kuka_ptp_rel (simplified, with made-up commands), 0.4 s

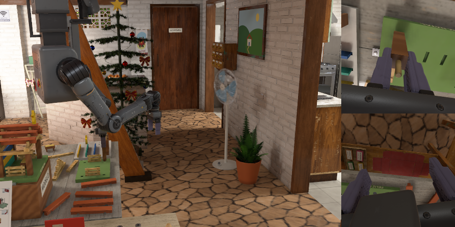R joints 27 -12 -24 77 2 -107 25, 534 -5 1080, 0 0 -100, 0 -100 0, 94. L joints 69 56 -120 111 -48 -27 -60, 302 294 936, 0 0 -100, -31 -95 0, 23. Torso joints 648. Base. Camera -289 -1816 1692, 44 86 -25, 89 -46 -1

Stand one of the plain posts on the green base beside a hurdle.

L: PTP_REL {A1 -0.91, A2 -0.55, A3 -0.11, A4 -1.21, A5 1.09, A6 -0.01, A7 -0.75}
L: GRIP(0.0)
